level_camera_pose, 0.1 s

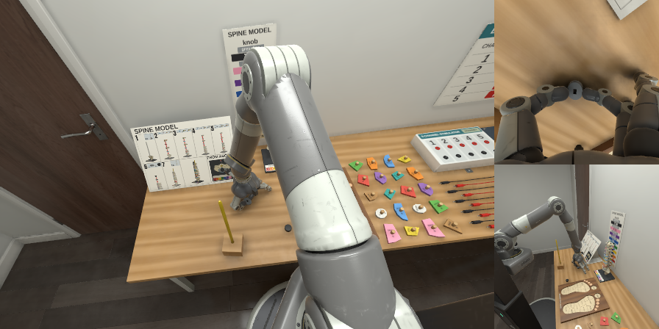R -65 848 491, 2 100 2, 70 -3 71, 21, tips 0 -25 158, 30 106 170, 0 19 160, -30 105 171. Base. Camera 858, -6 77 63, 100 8 0
R484712373502600502570497571021t500500500i500500500m500500500r500500500 B500500500

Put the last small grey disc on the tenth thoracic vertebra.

R484710373501600501572499570006t500505498i500492505m500494498r500492504
